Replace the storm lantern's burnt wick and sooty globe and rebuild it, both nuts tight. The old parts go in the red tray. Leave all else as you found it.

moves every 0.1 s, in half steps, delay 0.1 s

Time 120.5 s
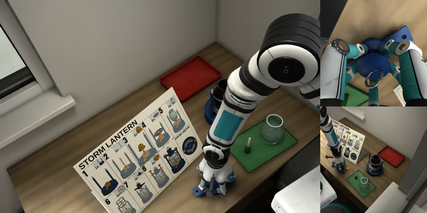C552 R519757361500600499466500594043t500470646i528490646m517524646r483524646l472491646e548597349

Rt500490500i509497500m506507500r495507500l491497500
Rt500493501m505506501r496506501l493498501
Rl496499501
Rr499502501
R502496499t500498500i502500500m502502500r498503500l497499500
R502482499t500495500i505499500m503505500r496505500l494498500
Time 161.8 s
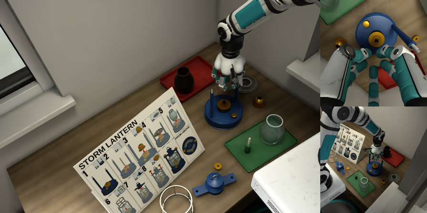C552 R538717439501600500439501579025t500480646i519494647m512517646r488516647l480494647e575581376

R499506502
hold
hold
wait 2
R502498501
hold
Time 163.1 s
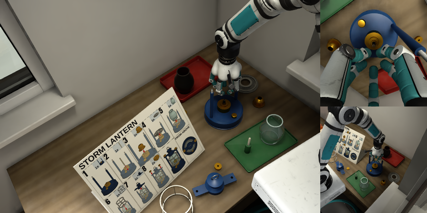C552 R536727440500600500439500579025t500479647i520494647m512517646r488517647l480493647e571586382

R501578498
R501550498
R504522499
hold
hold
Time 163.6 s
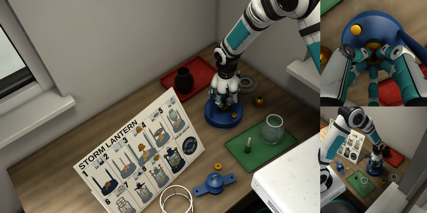C552 R536743440500600500439500579025t500479647i520494647m512517646r488517647l480493647e565595391

Rt500502500i497501500m499499500r501498500l502501500
Rt500505500i494502500m497496500r503496500l505502500
hold
Rt500505500i494502499m497496500r503496500l506502500
Rt500505500i493502499m497496500r503496500l506502500
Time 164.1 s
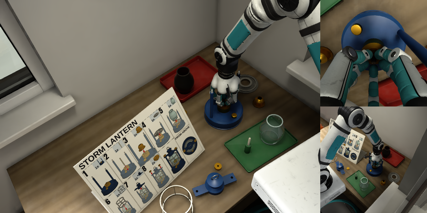C552 R537743440500600500439500579017t500484647i515495647m510514647r490514647l484495647e566595391

Rt500505500m497496500r503496500l506502500
Rt500505500i495501500m497495500r504495500l506502499
Rt500505500i498501500m497495500r504495500l507502500
Rt500501499i499500499m496495499r504494499l508502501
Rt500500499m495493501r505493501l502501499
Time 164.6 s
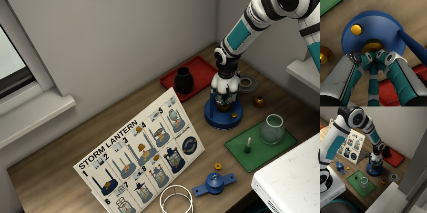C552 R537743440500600500439500579006t500490648i511497648m507510648r494509648l490497649e566595391

Rt500503498i495501497r503496497l506502496
Rt500507497i491503496m496495495r504494494l509503493
Rt500506498m497495493l508503495
Ri493503497m497495493r503495495
Rm497493494
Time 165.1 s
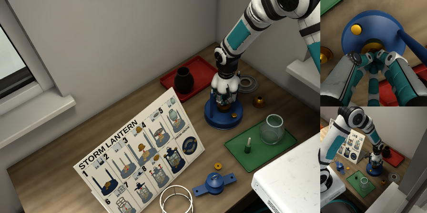C552 R537743440500600500439500579004t500490647i510497648m506509648r495508648l491498648e566595391

Ri493501496
hold
R502494499
R502476499
R502450499
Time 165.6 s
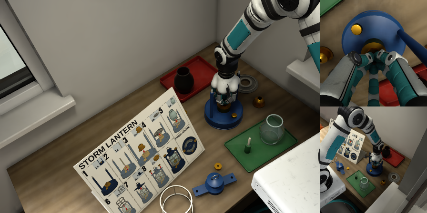C552 R537742440500600500439500579004t500490647i510497647m506509647r494508648l491498648e566595391

R502418499
R500396500
R499394504499504504500
R495408518500508508500
R482438551498516515500i493501497m498493497
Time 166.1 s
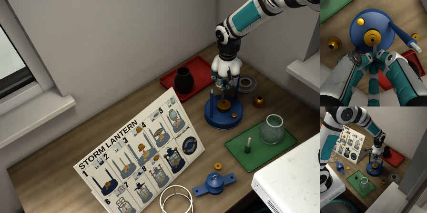C552 R536718441498600500441498581004t500490647i510497647m506509647r495508647l491498648e573584380

R468468582496524522500
R460488605494532531500
R456496613494538537500
R456498613489540541500
R457500610486542544500
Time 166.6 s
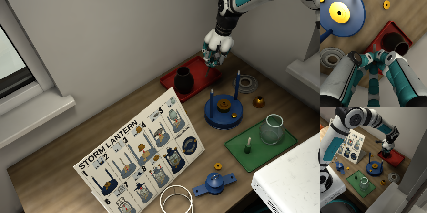C552 R525712466473596499467491594004t500490647i511497648m507509648r495508647l492498648e575589389

R459504608484542544500m497493496r503495497l508501496
R461516601482540545500
R470550582479538544500
R478586561477534542500
R488612537476530538500
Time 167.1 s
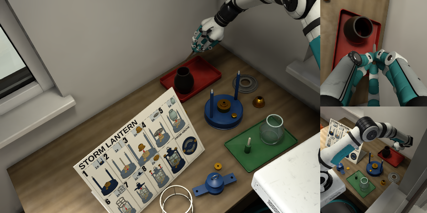C552 R513719492438578500505504600004t500490647i511497648m507509648r495508647l492498648e576610409

R495622518477526534500
R500612506483520528500
R502596499489514520500
R501566498493508510500
R501540496
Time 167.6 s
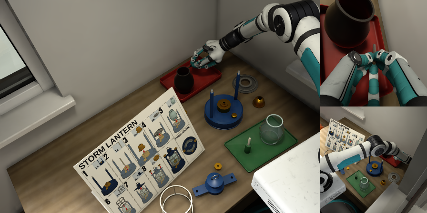C552 R511747496420561500519524595004t500490647i511497648m507509648r495508647l492498648e579639421

R501516498i492502496r502495498l508500496
R501504498502500499500
hold
hold
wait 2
R501498496
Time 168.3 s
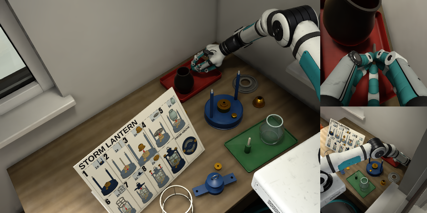C552 R511751497420560501519525595004t500490647i510497648m507508648r494508648l492497648e579644422

hold
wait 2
Rt500502499i496501498m498497498r501498498l504500498
Rt500499500i499500500m500499500r500499500l501500500
Ri501500500m500501500r500501500l499500500
Rm501501500r500501500
